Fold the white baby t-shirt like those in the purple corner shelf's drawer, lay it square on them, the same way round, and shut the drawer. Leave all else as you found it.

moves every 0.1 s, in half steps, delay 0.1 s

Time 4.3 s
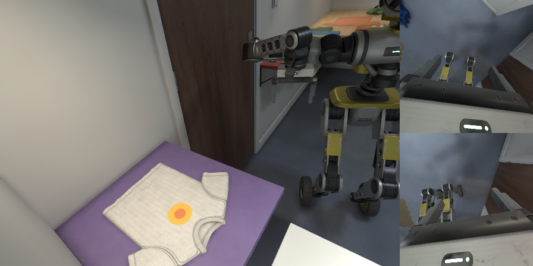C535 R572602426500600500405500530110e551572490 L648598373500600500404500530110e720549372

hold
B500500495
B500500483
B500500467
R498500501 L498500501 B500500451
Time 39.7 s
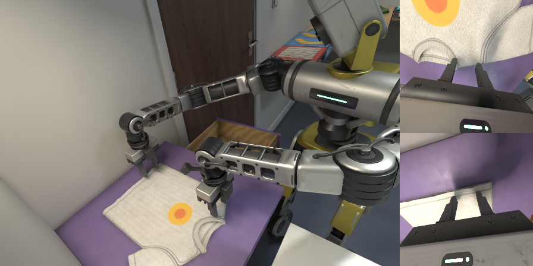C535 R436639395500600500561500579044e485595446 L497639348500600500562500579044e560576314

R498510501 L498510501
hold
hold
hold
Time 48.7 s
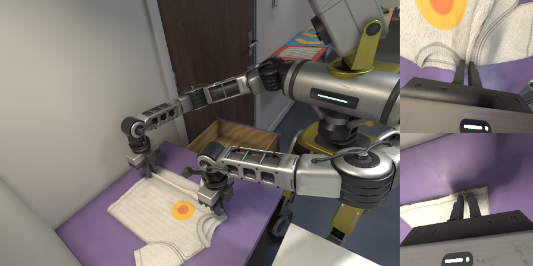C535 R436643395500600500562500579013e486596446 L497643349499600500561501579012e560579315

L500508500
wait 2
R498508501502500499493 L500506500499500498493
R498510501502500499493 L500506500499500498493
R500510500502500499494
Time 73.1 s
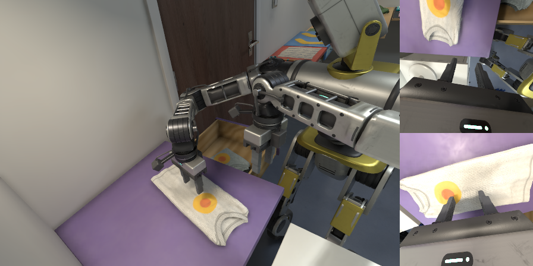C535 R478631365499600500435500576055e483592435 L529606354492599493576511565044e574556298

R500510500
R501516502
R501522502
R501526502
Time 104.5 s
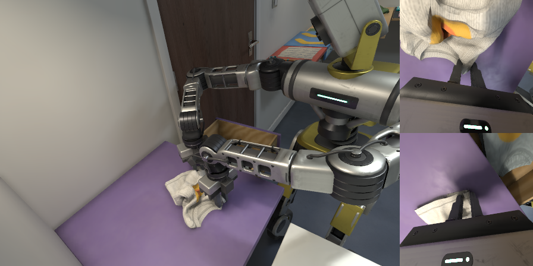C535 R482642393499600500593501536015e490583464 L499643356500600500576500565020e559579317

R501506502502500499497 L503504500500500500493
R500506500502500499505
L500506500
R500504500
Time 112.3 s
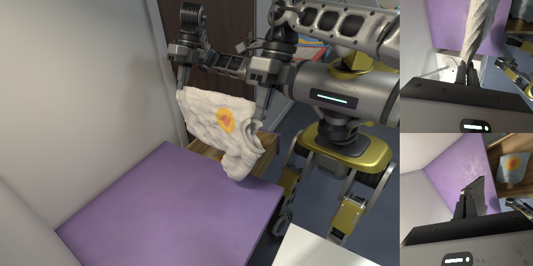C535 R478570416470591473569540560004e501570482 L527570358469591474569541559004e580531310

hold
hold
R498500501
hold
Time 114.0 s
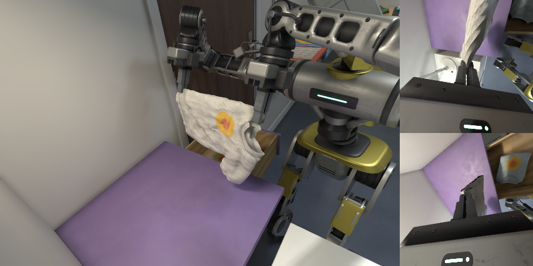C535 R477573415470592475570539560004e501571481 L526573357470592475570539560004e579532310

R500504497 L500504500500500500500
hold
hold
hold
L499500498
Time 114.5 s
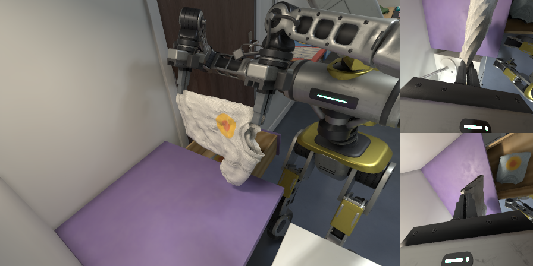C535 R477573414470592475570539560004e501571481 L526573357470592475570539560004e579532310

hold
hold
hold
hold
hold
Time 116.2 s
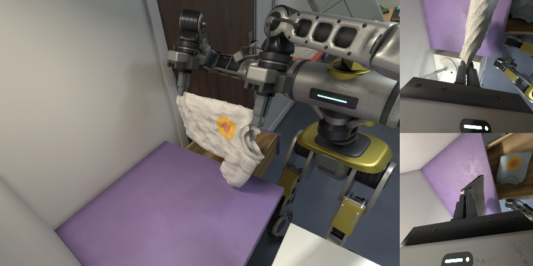C535 R477575414470592474570539560004e501571482 L526575357470592475570539560004e579533309

R495532497 L496530495
R493532495 L495530494
R492528494502500499500 L492528491502500499500
R488524492 L488526489
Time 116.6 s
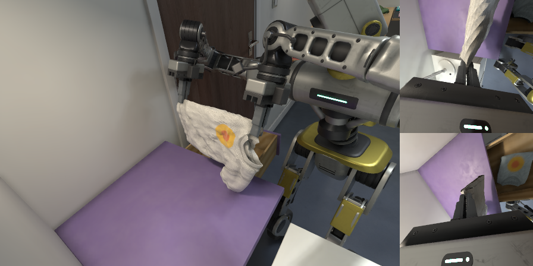C535 R476583413471592475570539560004e504572485 L525583356471592475570539560004e577537307

R482522486 L484522485502500499500
R477520483502500499500 L479518482500500497500e498508494
R476518479 L476516479500500497500
R475518477502500499500 L475518477502500499500
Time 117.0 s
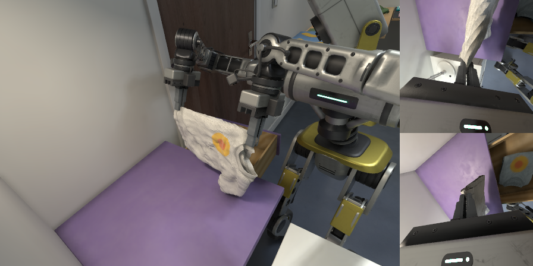C535 R472587410472593476570537561004e503573484 L521586353472593476571537560004e576539306

R474518480502500499500 L476518479502500499500
R477518480502500499500 L477518480502500499500
R477518480502500499500 L479518482502500499500
R479518482502500499500 L477518480502500499500
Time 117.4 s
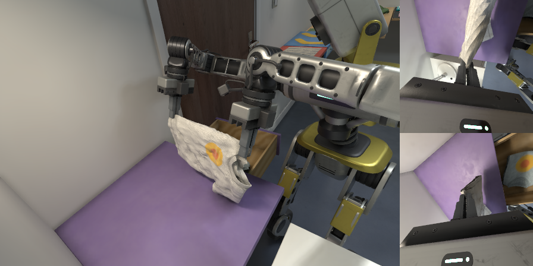C535 R467591405473593477571535561004e499573480 L516591348473594477571535561004e575542305

R479518482502500499500 L477520480502500499500
R479520482502500499500e490498485 L479520482502500499500
R477520480502500499500e491496484 L479518482502500499500
R476518481502500499500 L480518480502500499500
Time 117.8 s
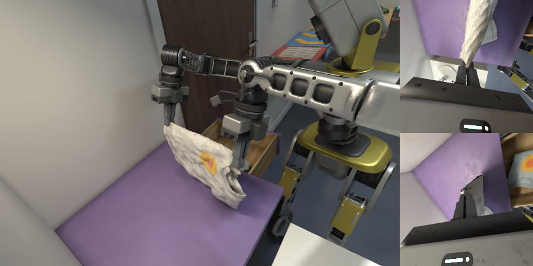C535 R462595401475594478571533562004e496573476 L511595344475594478572533561004e574546304

R477518483502500499500 L480520480502500499500
R479518482502500499500 L479518482502500499500
R479518482502500499500 L479520482502500499500
R479520482502500499500 L479518482502500499500
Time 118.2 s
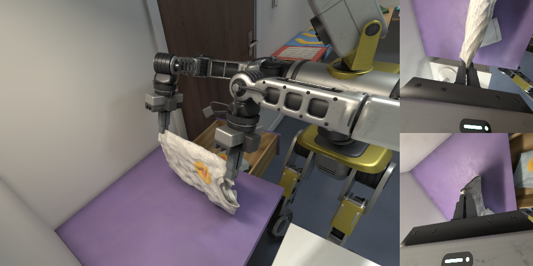C535 R457599397476595479572532562004e494573472 L506599340476595480572531562004e573549303

R479520482502500499500 L479520482502500499500
R479520482502500499500 L479520482502500499500
R479518482502500499500 L479518482502500499500e493508504
R476518481502500499500 L479518482500500497500
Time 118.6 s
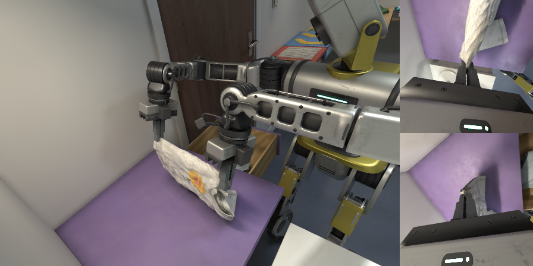C535 R453603393478595480572530562004e491574468 L502603336477596481572530562004e572553303

R477520480502500499500 L479518482500500497500
R479520482503500497500 L479520482502500499500
R481518485 L481518482502500499500
R482516486 L483516483502500499500
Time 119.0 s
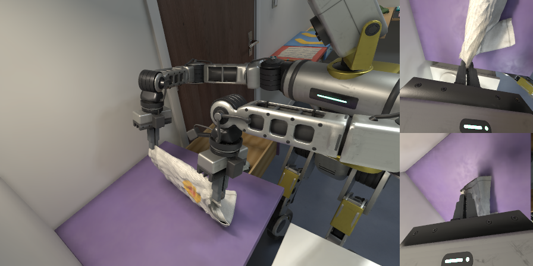C535 R448607389479596482573527563004e488575462 L497607332479596482573528562004e570555304

R485512489 L487512488
R489508491502500499500 L491510492
L496504495
hold
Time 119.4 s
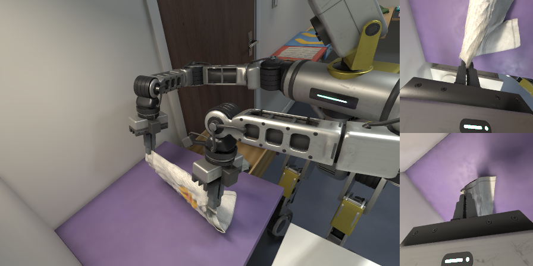C535 R445610387480596483573526563004e487576459 L494610330480596482573527563004e569558304

hold
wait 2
R503502503498502501500 L500504500500502500500
R507504505 L501508502498502501500
R512508508498504504500 L503514503497504503500
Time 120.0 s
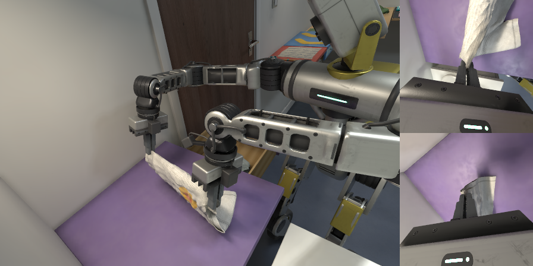C535 R445610387480596482573527562004e487576459 L494610330480596482573527562004e569558304

R515510511498504504500 L505516503498506504500
R518512514495504504500 L507518505497506505500
R518514514495506504500 L507520505497506505500
R519514515497506505500 L507522508497506505500
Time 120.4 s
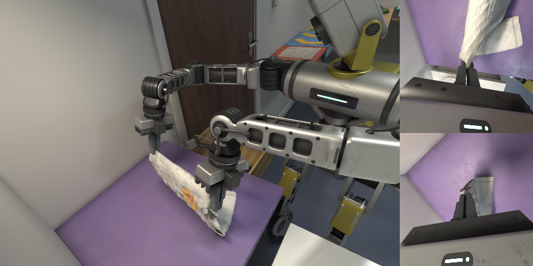C535 R448612389476595481574530560004e489577464 L495613331476595481575530559004e570559302

R520516514497506505500 L508522506497506505500
R518514514497506505500 L509518508495504504500
R518516514495504504500 L509518508495504504500e505496496
R518516514494502505500 L509518508497502505500
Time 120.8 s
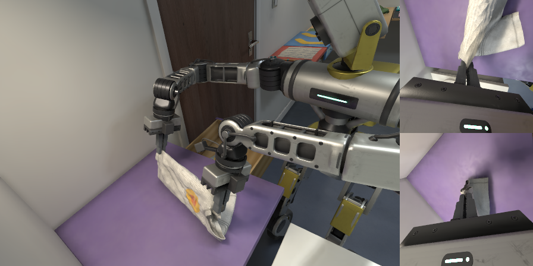C535 R453615392471594480576535555004e493577471 L497618332471594480576535555004e571560301

R519516515495502507500 L509516508497502505500
R518516514497502505500 L512518508497502505500
R518518514497502505500 L512518511497502505500
R518518514497502505500 L512516511497502505500
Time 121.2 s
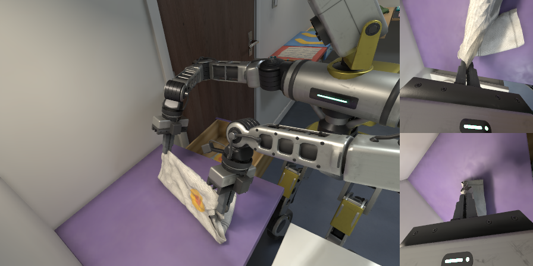C535 R456618395467592477575540553004e496577476 L499622334468592478575539553004e571561300

R518518514497502505500 L512516511495502504500
R516518512495502507500 L512516511495502504500
R516518512494504505500 L512516511497502505500
R516518512495502504500 L512516511495502507500
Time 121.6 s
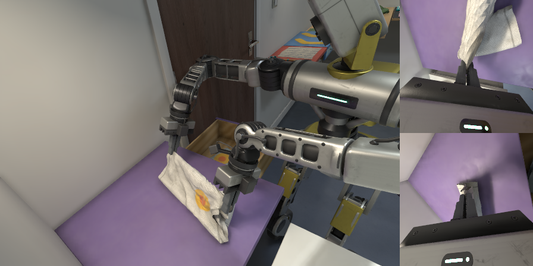C535 R460622398463590475574545551004e500577481 L502625336464590476575543551004e571562299

R515518514497502505500 L512518508497502505500
R515520514 L512518511495502504500
R516520512498502504500 L511516509495502504500
R516520512497502505500 L512516511497502505500
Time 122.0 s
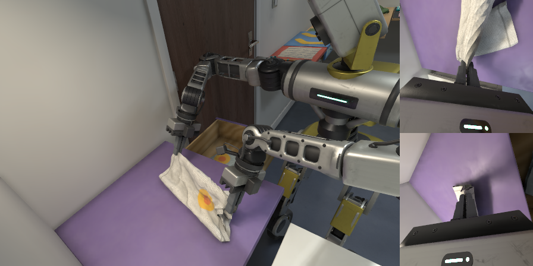C535 R464627401459587474573548548004e505576486 L505629339460588474573548548004e571563299

R515520514497500505500 L512516511498502504500
R515520514495500504500 L511516509498502504500
R513520512495502504500 L512516511497502505500
R515520511498502504500 L514516509497500505500
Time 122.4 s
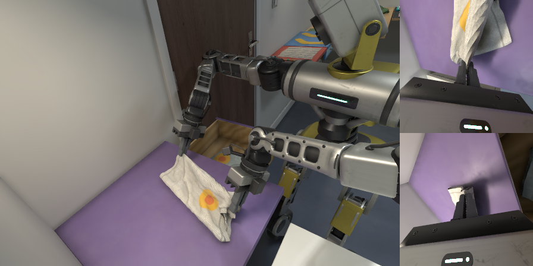C535 R467631404456585471572552546004e509574489 L507633341457586473572551547004e571565299

R513522512498502504500 L514516509495500504500
R513522512497500505500 L512516511495502504500
R513522512497500505500 L512516511497502505500e494502508
R512520511498502504500 L511516509
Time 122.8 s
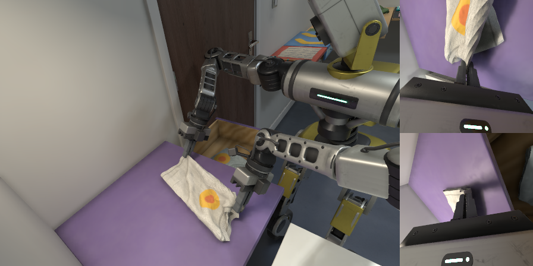C535 R470636406453583470570555545004e511573491 L510636343454584471571555545004e570566300

R511518509498502504500 L509512508497500503500
R508514506 L508510506497500503500
R507510505498500501500 L505508503
R503506503
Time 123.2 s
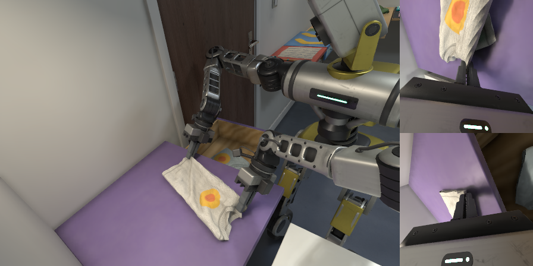C535 R472639408451582470569558543004e513573492 L512639345451582470569557544004e569567301

L501500502
R500500500
hold
hold
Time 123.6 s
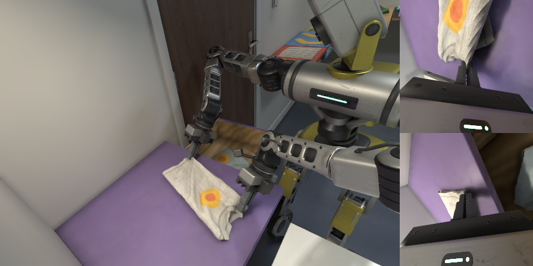C535 R473640408451581469569558543004e513573492 L512639345451582470569557544004e569567302

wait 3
L500500500500502500516
L500498500
L503496500498500501500
L504494502
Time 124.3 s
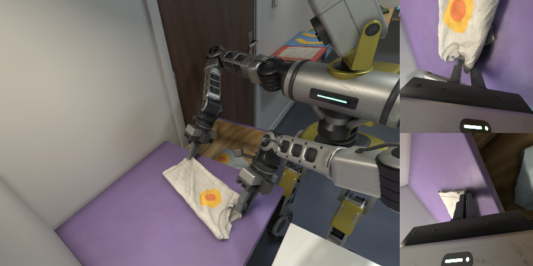C535 R473640408451581469569558543004e513573492 L512639345451582470570557543020e569567301

L508488506
L514478509
L521468511
L522464513502500499508
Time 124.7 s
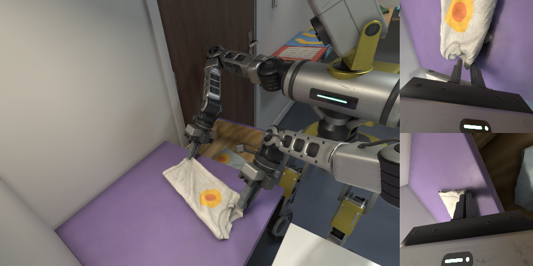C535 R473640408451581469569558543004e513573492 L515634347451582470569558543020e569564301

L518466511505498493500
L509474508509496486515
L502480506512496484500
L501484504514494482508
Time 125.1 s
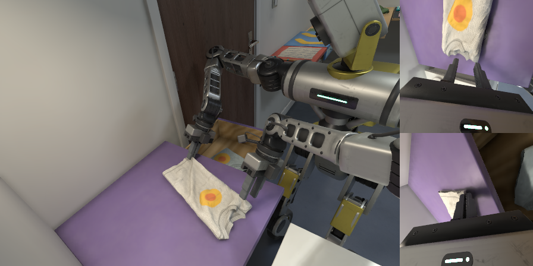C535 R473640408451581469569558543004e513573492 L518628349458587474573550548037e571561300

L500484506513494481500
L498486510513494481507
L496486511514496480500
L495488512515496481508
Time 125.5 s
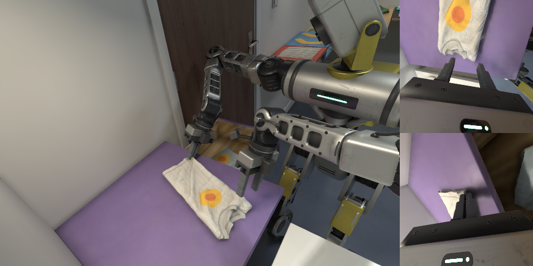C535 R473640408451581469569558543004e513573492 L518625350470593480576536554052e571561300

L491490514514494482500
L489492515513494481508
L486492518513494481500e485504519
L484494522514494482506e483502523
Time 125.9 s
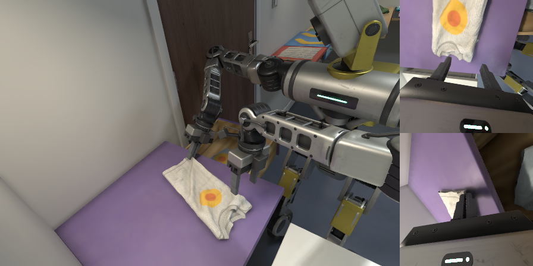C535 R473640408451581469569558543004e513573492 L516623353485598489578519560068e569563302

L482496521512496484500e481508524
L482498519511496485504
L485498516509496489500
L489500512506498492500
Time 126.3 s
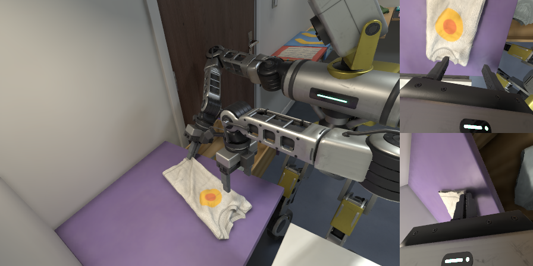C535 R473640408451581469569558543004e513572492 L512622357497600498577504564078e565565307

L494500505
L498500504
hold
L500500500
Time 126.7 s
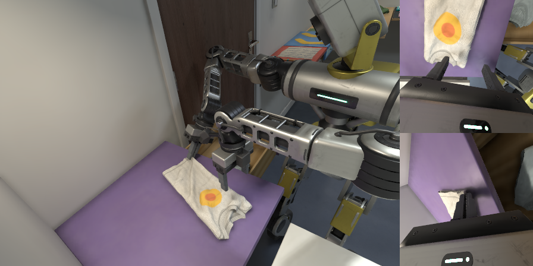C535 R473640408451581469569558543004e513572492 L511622359500600500576501564078e563566309

R500500500500500500516
hold
R500498500
hold
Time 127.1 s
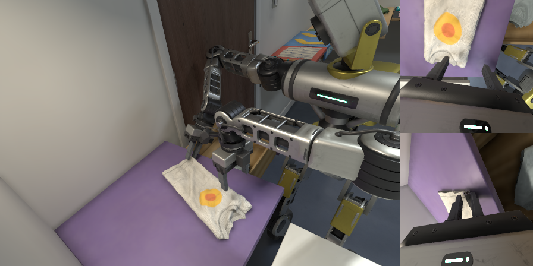C535 R473640408451581469569558543020e513572492 L511622359499600500576501564078e563566309

hold
R501498502
R503496503
R504490505502500496500
R504484507505502490503
